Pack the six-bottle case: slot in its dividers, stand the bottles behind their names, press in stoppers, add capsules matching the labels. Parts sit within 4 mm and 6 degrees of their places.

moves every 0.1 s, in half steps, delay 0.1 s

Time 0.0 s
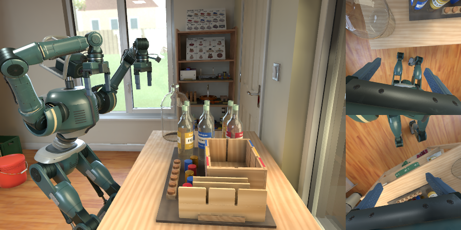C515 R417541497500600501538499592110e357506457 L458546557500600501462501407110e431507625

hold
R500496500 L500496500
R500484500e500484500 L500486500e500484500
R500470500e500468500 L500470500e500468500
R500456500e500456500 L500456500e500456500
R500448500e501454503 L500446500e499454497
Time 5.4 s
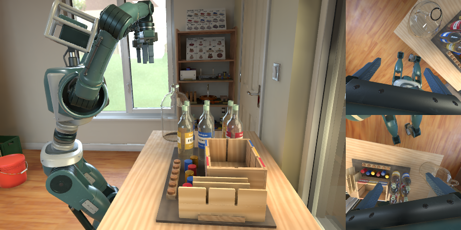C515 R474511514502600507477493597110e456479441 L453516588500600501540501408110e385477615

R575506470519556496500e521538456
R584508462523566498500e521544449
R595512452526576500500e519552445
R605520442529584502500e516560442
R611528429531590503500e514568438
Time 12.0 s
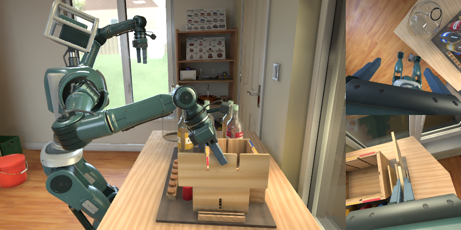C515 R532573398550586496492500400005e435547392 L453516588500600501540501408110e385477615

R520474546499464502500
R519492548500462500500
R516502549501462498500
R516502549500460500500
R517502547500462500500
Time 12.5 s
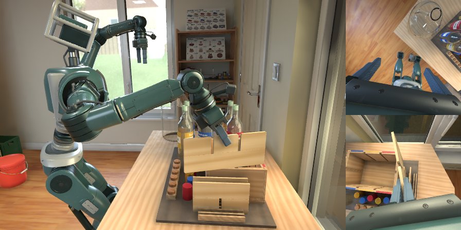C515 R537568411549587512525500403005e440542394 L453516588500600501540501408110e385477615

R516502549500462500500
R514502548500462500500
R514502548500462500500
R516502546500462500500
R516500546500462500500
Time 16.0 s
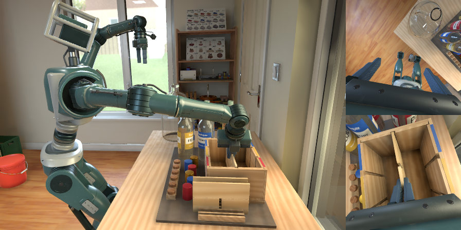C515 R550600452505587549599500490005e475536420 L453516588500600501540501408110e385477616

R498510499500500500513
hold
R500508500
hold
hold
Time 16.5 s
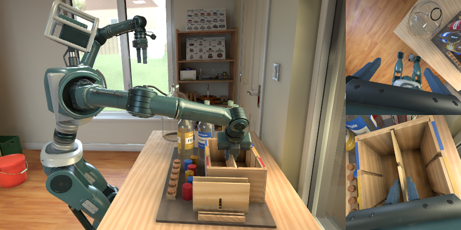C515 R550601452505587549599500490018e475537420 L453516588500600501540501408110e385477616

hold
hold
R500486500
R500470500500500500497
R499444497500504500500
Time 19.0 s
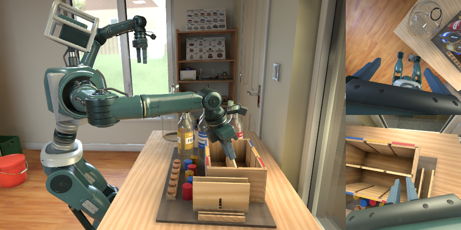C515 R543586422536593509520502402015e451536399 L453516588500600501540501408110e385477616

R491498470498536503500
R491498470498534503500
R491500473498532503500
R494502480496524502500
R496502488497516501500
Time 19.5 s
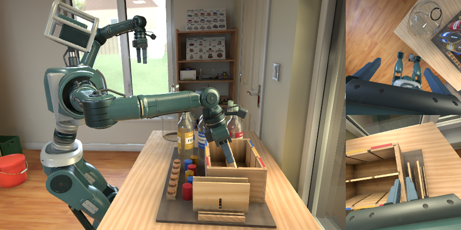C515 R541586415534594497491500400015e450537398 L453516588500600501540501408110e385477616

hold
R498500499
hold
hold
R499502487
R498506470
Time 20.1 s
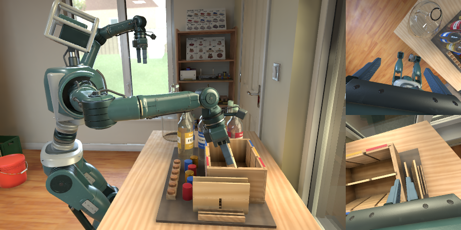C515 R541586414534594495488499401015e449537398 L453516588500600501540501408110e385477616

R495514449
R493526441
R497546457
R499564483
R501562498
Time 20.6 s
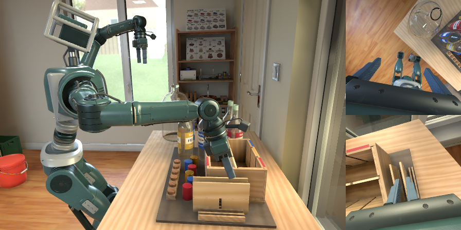C515 R540595404534594495488499401015e447539397 L453516588500600501540501408110e385477616

R499552502502500501500
R499538502
R498530499
R500516500
hold
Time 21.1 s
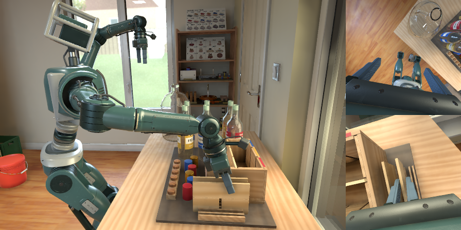C515 R539605403534594496488500401015e448539397 L453516588500600501540501408110e385477616

hold
R500500500500500500485
hold
hold
hold
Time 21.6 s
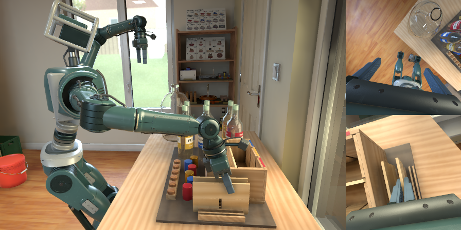C515 R539605404534594496488500401005e448539397 L453516588500600501540501408110e385477616

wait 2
R500488500
R500472500
R500450500
R500436500
R500416500
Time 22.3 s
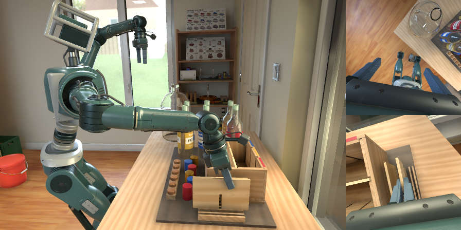C515 R539598404534594496488500401005e447539397 L453516588500600501540501408110e385477616

R502400501498500499500
R504392505
R506394516
R516418546
R528444575
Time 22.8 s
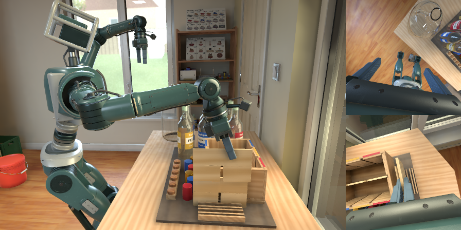C515 R540572406534594496488500401005e450536399 L453516588500600501540501408110e385477616

R535474597e549464534
R535494604
R535502604500500500500
R537506605
R537504605
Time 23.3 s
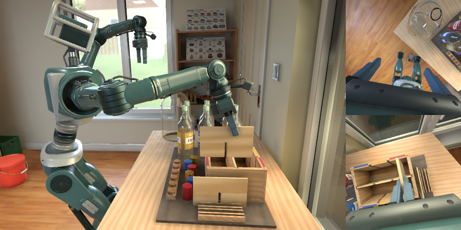C515 R549568431534594495488499401005e463528409 L453516588500600501540501408110e385477616

R537504605
R534504598
R531502589
R522502565
R514500540
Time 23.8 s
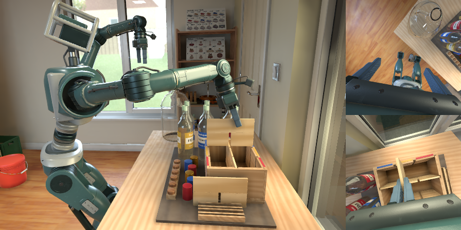C515 R558569457534594495488499401005e475524423 L453516588500600501540501408110e385477616

R507500519
hold
hold
hold
hold
R498508499
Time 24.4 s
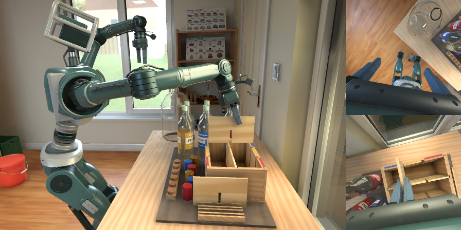C515 R560569460534594496488500401005e476524425 L453516588500600501540501408110e385477616

R496518500501498503500
R496528500
R498534499
R500540500
R500546500
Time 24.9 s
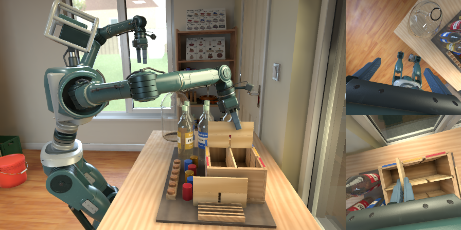C515 R559576460533594496489500401005e477526424 L453516588500600501540501408110e385477616

R500558500e499512497
R500568500
R500572500
R499568502
R498556499
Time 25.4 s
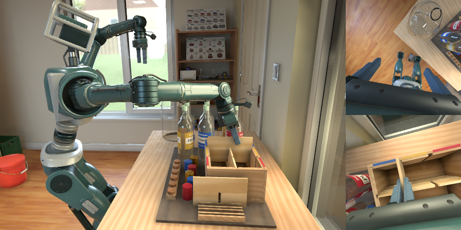C515 R559593460533594496489499401005e477531424 L453516588500600501540501408110e385477616

R500540500
R500528500
R499520502
R500514500
R500508500500500500513
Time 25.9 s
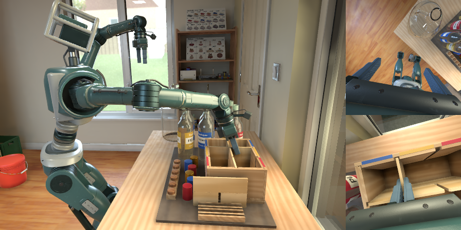C515 R559600460534594496489499401005e478534425 L453516588500600501540501408110e385477616

hold
hold
hold
hold
R500500500
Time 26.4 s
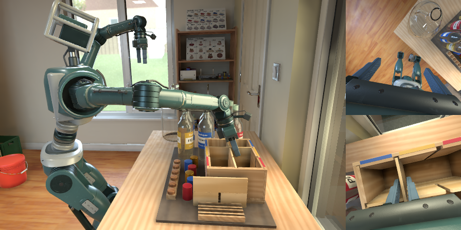C515 R559601460533594496489499401018e478534425 L453516588500600501540501408110e385477616

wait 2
R500486500
R497470498500500500497
R489444491
R475432479
R452446457
R428474434
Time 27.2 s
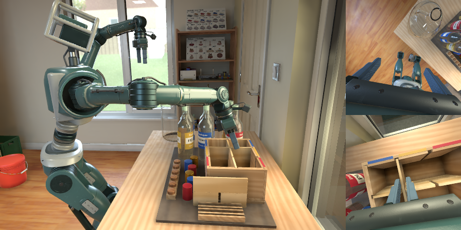C515 R556589457534594496489500401015e472531418 L453516588500600501540501408110e385477616

R416492424
R413494425
R413494425
R415496426500502500500
R420496429
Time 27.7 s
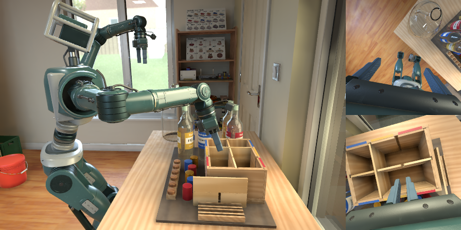C515 R534587438534594496489499401015e450537398 L453516588500600501540501408110e385477616

R427498436
R445500452e436530477
R465502470e457526486
R487502487
R496502495
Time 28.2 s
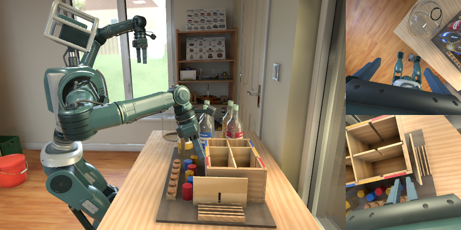C515 R519586425534594496488500401015e435544392 L453516588500600501540501408110e385476616

hold
hold
R499500487
R498504470
R498512448
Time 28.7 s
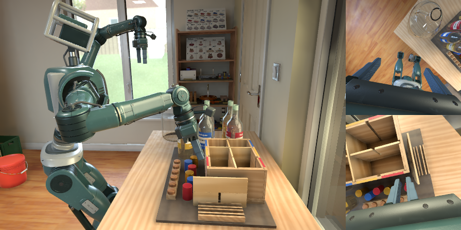C515 R519587422534594495488499401015e434544392 L453516588500600501540501408110e385476616

R497524438
R497544457
R498562482
R499564497
R500552500501500498500
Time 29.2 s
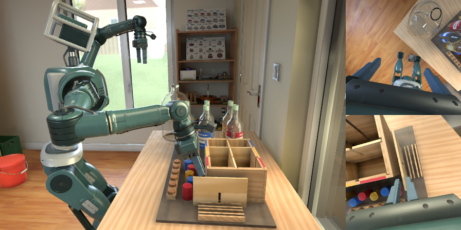C515 R518598413533594495488499401015e429545391 L453516588500600501540501408110e385476616

R502538501
R500530500e502506501
R499516502
hold
hold
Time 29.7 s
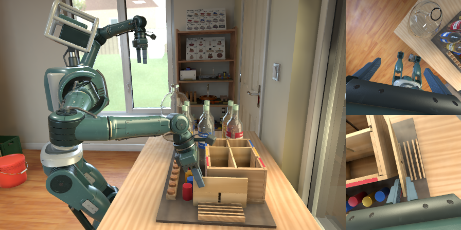C515 R518605414534594496488500401015e429546391 L453516588500600501540501408110e385477616

R500500500500500500485
hold
hold
hold
hold
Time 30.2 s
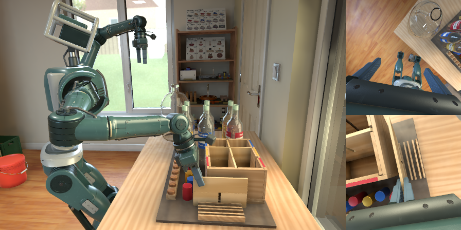C515 R518605414534594496488500401005e429546391 L453516588500600501540501408110e385477616

hold
R500488500
R500474500
R500456500
R500442500
R501422498
R501408498
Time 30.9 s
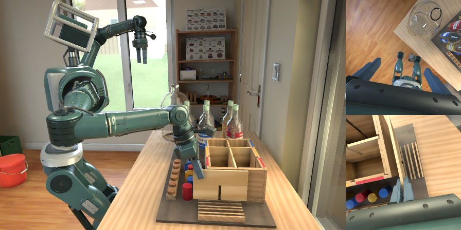C515 R518595414534594496488500401005e429546391 L453516588500600501540501408110e385477616

R502398501e517498504
R506398509497500501500e529496507
R519412529
R535434553
R546466575
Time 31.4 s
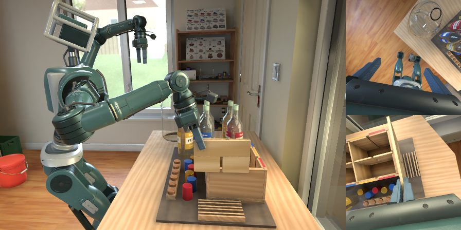C515 R521570418534594496488500401005e439542393 L453516588500600501540501408110e385476616

R552492586
R551506583
R546506575
R532504554
R520502535
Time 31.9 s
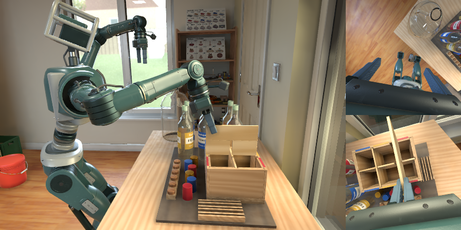C515 R534568438534594495488499401005e455533401 L453516588500600501540501408110e385476616

R509500515
hold
hold
hold
R500510500502500501500
R499520502
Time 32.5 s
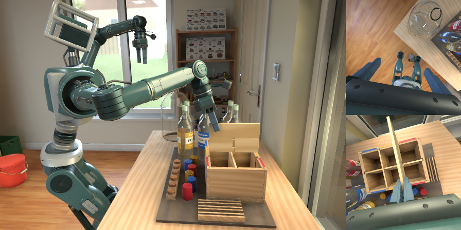C515 R535569441534594496488500401005e456533402 L453516588500600501540501408110e385476616

R499528502
R499532502
R500538500
R500546500
R500558500
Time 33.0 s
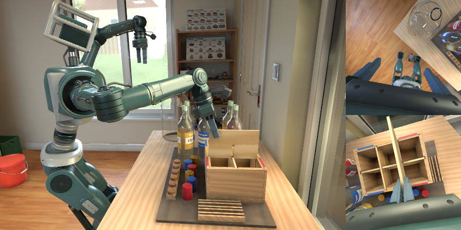C515 R535577441534594496488500401005e455534402 L453516588500600501540501408110e385476616

R500568500
R500570500
R499566502
R497556501
R500542500
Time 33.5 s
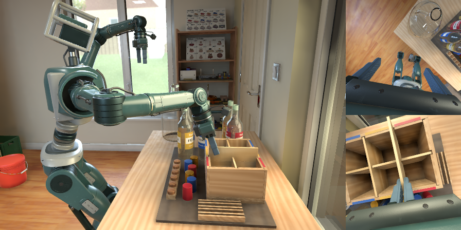C515 R535594441534594496488500401005e455537402 L453516588500600501540501408110e385476616

R500530500502500501500
R500522500
R500512500
R499508502499500502513
R500508500
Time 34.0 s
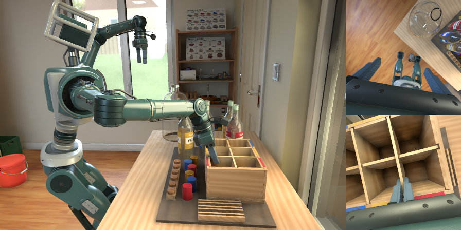C515 R535600441534594496488500401005e456537402 L453516588500600501540501408110e385476616

hold
R500500500
hold
hold
R500486500
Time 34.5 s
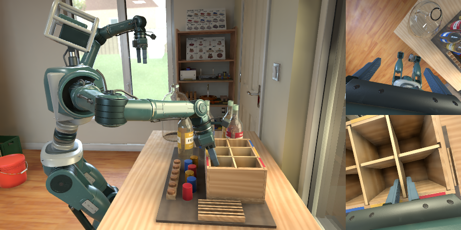C515 R535601441533594496488499401018e456537402 L453516588500600501540501408110e385476616

R502468501
R503440507501498498500
R508420517
R524412540499496497500e528476523
R536418562499494497500e549468539
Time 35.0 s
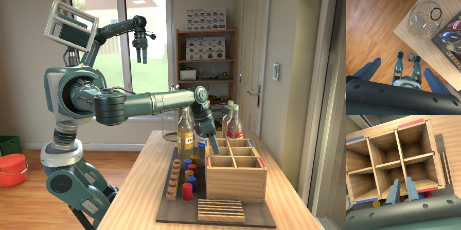C515 R537585445534594497490500401018e458535404 L453516588500600501540501408110e385477616

R544422576499492497500e557460551
R543428578499492497500
R544428579500492496500
R546432580500490496500
R550438585500488493500
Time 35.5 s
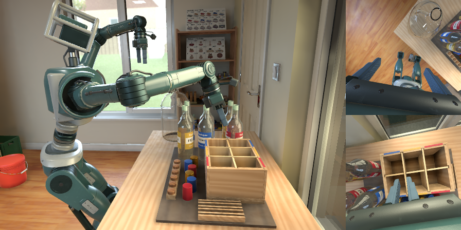C515 R549566466537593500498501400018e472525418 L453516588500600501540501408110e385477615

R551446590500484493532
R554456597500478488500
R556468598501474487500
R555480595501472487500
R550490588501474487500
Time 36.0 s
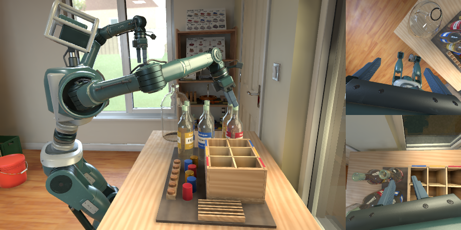C515 R563556490544589508517501402050e482520438 L453516588500600501540501408110e385477615

R537496567500480488500
R523500541500486493500
R511500519500492496500
hold
hold
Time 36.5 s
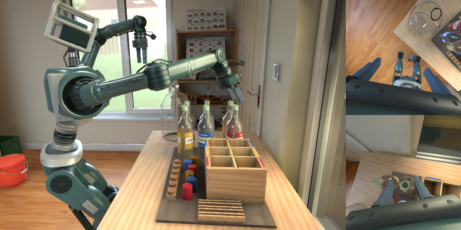C515 R569556500548587514529499404050e485520446 L453516588500600501540501408110e385477615

hold
hold
R500510500
R498522499
R498540499
R498550499502500501500
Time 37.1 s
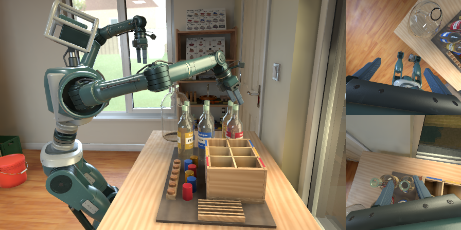C515 R569560500548587514528500404050e485522445 L453516588500600501540501408110e385477615

R500552500
R500542500e500510493
R500534500
R500524500
R500516500
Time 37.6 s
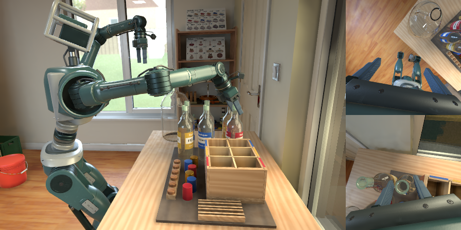C515 R569570500548587514528500404050e486526444 L453516588500600501540501408110e385476616

hold
hold
R498498499500500500460
R500500500500500500460
R500500500500500500460
R500500500500500500460
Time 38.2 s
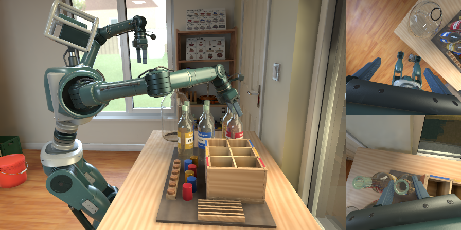C515 R569571500548587514528500404036e486526444 L453516588500600501540501408110e385476616

R500500500
hold
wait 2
R500492500
R500480500
R501458498
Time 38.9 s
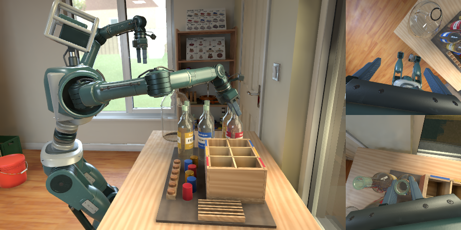C515 R569571500548587514528500404028e486526444 L453516588500600501540501408110e385477616

R500432500
R498402503
R496384502500500496500
R498376496
R497380493500502496500
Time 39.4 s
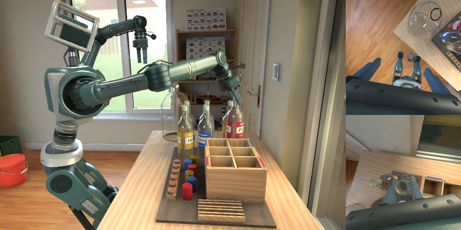C515 R569552500547587513528500404028e485517448 L453516588500600501540501408110e385476616

R496398473502504497500
R493418455501508498500
R491444425501512498500
R489464407499516497500
R487480391499518497500
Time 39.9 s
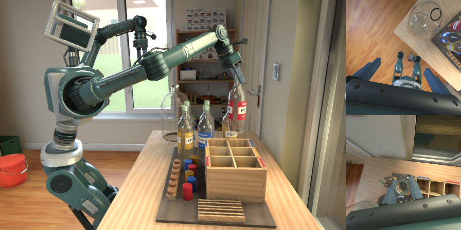C515 R568533489548587511522500402028e481512443 L453516588500600501540501408110e385476616

R486488386500518500500
R484490385501520498500e470506433
R484492385501520498500e469508437
R486490386501520498500e469508444
R486490386500518500500e471510453
